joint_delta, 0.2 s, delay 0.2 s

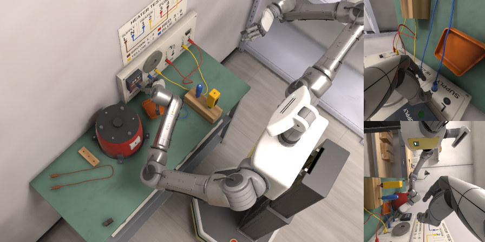R joints 45 119 -77 115 11 67 6, 439 -397 371, 61 55 -57, -45 84 32, 19, tips 15 26 134, 17 76 135, 7 47 80, -10 43 71. L joints 50 22 -58 96 29 -60 -53, 718 -41 114, 82 10 -57, 18 90 41, 19, tips 15 -26 134, 17 -76 135, 7 -47 79, -11 -44 71. Torso joints 773. Base. Camera 135 641 1755, 19 -36 -92, -81 -58 6

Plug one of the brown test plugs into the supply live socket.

R500500500500500500500501t500499500i499500500m500500500r500500500 L502591573613599437532499t500500499i500500500m500500500r500500500 B500500500
